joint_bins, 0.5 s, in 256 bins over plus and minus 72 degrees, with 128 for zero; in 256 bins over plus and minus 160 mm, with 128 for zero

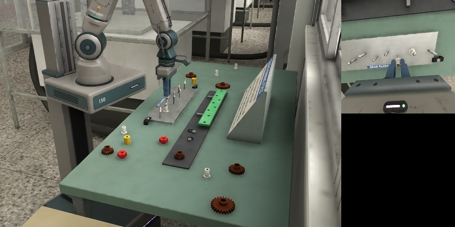R joints -36 20 -14 139 13 22 -7, 358 128 77, -1 0 -100, 30 -95 0, 13. Torso joints 567. Base. Camera 1183 -956 632, -54 72 -43, 80 60 0

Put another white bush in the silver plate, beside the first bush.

133 135 133 128 132 120 124 0 128 128 128 128
